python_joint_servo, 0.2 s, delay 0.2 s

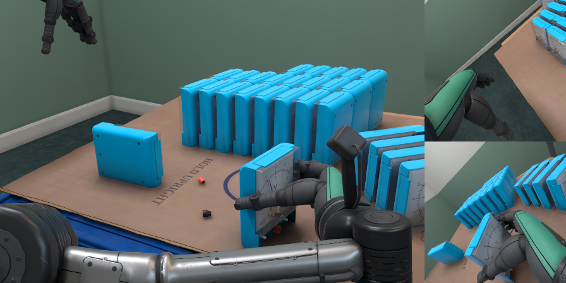R joints 27 46 44 56 107 -97 -8, 471 -542 700, 14 95 -27, 99 -14 0, 96, tips 15 -15 122, 21 109 122, 4 105 125, -13 105 121, -28 102 103. L joints 83 3 -42 102 19 -115 48, 596 -18 830, 0 0 -100, -100 0 0, 96, tips 15 12 123, 21 -106 124, 4 -106 125, -13 -107 122, -28 -104 102. Torso joints 55. Camera -17 -780 992, 76 52 -39, 55 -83 -3
right.servo_j([0.467, 0.799, 0.765, 0.979, 1.868, -1.700, -0.148])
right.gripper.move(0.096)
right.move_thumb(0.015, -0.015, 0.122)
right.move_index(0.021, 0.109, 0.122)
right.move_middle(0.004, 0.105, 0.125)
right.move_ring(-0.013, 0.105, 0.121)
right.move_little(-0.028, 0.102, 0.103)
left.servo_j([1.454, 0.061, -0.734, 1.780, 0.332, -2.012, 0.832])
left.gripper.move(0.096)
left.move_thumb(0.015, 0.012, 0.123)
left.move_index(0.021, -0.106, 0.124)
left.move_middle(0.004, -0.106, 0.125)
left.move_ring(-0.013, -0.107, 0.122)
left.move_little(-0.028, -0.104, 0.102)
torso.move(0.055)

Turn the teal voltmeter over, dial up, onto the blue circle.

right.gripper.move(0.086)
right.move_thumb(0.015, 0.006, 0.127)
right.move_index(0.021, 0.102, 0.125)
right.move_middle(0.004, 0.098, 0.126)
right.move_ring(-0.013, 0.102, 0.121)
right.move_little(-0.028, 0.101, 0.104)
